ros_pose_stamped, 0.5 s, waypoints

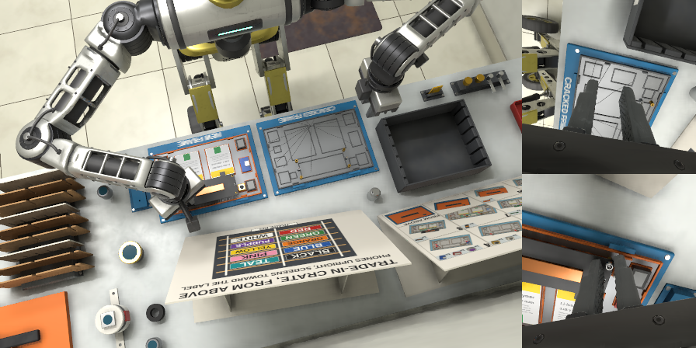R 403 -203 24, -1 -1 -100, 48 -88 0, 13. L 310 255 111, 0 0 -100, 100 -1 0, 25. Base. Camera 668 -67 989, -29 5 -96, 25 97 -2
right_pose: {position: {x: 0.4026, y: -0.2027, z: 0.0238}, orientation: {x: 0.969, y: 0.249, z: -0.008, w: 0.002}}
right_gripper: {position: 0.0132}
left_pose: {position: {x: 0.3102, y: 0.2553, z: 0.1111}, orientation: {x: -0.709, y: -0.705, z: 0.001, w: 0.002}}
left_gripper: {position: 0.0249}
base: {forward: 0.0000, left: 0.0000, turn_left: 0.000}

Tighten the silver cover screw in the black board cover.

right_pose: {position: {x: 0.4028, y: -0.2030, z: 0.0238}, orientation: {x: 0.986, y: 0.168, z: -0.008, w: 0.001}}
right_gripper: {position: 0.0054}
left_pose: {position: {x: 0.3101, y: 0.2553, z: 0.1110}, orientation: {x: -0.709, y: -0.705, z: 0.000, w: 0.003}}
base: {forward: -0.0001, left: 0.0000, turn_left: 0.000}
